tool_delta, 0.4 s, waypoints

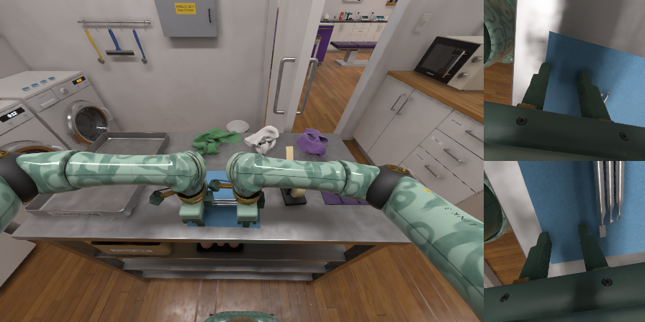R 12 463 224, 0 100 0, 0 0 100, 34. L -120 463 226, 0 100 0, -1 0 100, 34. Base. Head 0 45. Camera 477, 0 71 71, 100 0 0

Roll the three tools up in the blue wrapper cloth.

R500500504499500501500 L500500503500501500500 B500500500 E500500
